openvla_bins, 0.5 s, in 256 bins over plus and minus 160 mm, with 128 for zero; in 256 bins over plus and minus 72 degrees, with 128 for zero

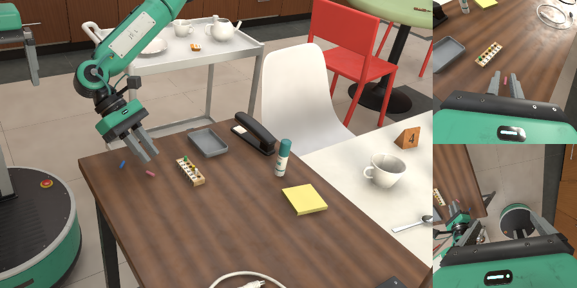R -362 -99 646, -9 81 58, -85 25 -47, 110. L -153 24 895, 59 80 12, -49 47 -73, 21. Camera 1386, 8 -81 -58

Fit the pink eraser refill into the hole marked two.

128 128 128 128 128 128 255 122 141 136 124 133 122 50
